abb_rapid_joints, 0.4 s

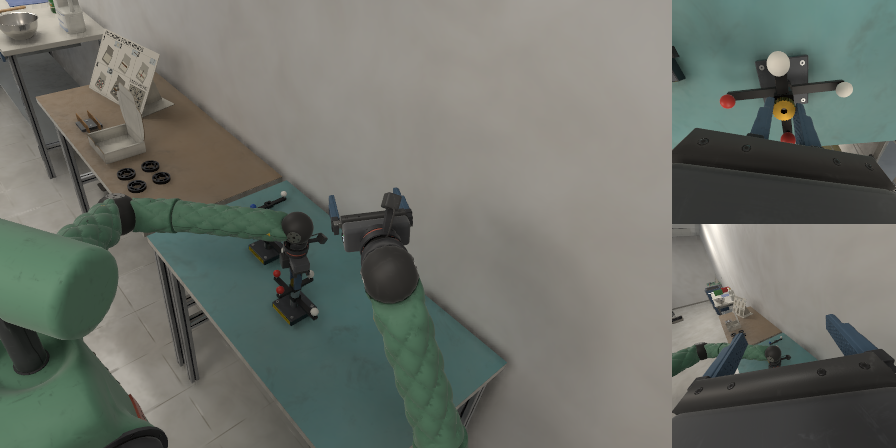R joints 54 26 -14 135 -119 74 13, 637 -74 1547, 60 80 -7, 80 -59 11, 110. L joints 59 47 -67 106 -110 95 30, 750 229 1005, 0 0 -100, -41 -91 0, 28. Torso joints 828. Base. Camera 33 -546 2125, 57 51 -64, 71 -70 7
T_ROB_R: MoveAbsJ [54.4,25.5,-14.4,135.1,-118.9,74.0,13.0], vmax, fine, tool0;
T_ROB_R: g_MoveTo 110.0;
T_ROB_L: MoveAbsJ [59.4,46.6,-67.1,105.9,-110.4,94.9,29.8], vmax, fine, tool0;
T_ROB_L: g_MoveTo 27.9;
Set_torso [828.4];
Set_base [0.0,0.0,0.0];

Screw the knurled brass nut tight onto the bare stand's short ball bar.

T_ROB_L: MoveAbsJ [62.9,47.5,-71.9,106.0,-108.4,92.2,-22.0], vmax, fine, tool0;
T_ROB_L: g_MoveTo 0.0;
Set_base [0.0,-0.1,0.0];
